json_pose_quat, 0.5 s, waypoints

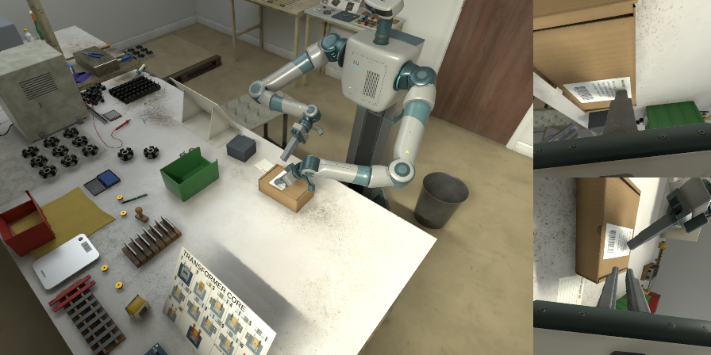R 550 -92 920, 84 11 -53, 53 7 85, 15. L 654 -29 877, 8 -64 -76, 99 12 0, 0. Base. Camera 1444 751 2015, -48 -52 -71, -73 68 -1
{"right": {"position": [0.550, -0.092, 0.920], "rotation": [0.321, 0.578, 0.656, 0.364], "gripper": 0.015}, "left": {"position": [0.654, -0.029, 0.877], "rotation": [0.258, 0.621, 0.704, -0.227], "gripper": 0.000}, "base": [0.000, 0.000, 0.000]}

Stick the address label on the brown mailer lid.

{"right": {"position": [0.589, -0.187, 0.952], "rotation": [0.303, 0.588, 0.667, 0.344]}, "left": {"position": [0.654, -0.030, 0.871], "rotation": [0.256, 0.625, 0.703, -0.225]}}
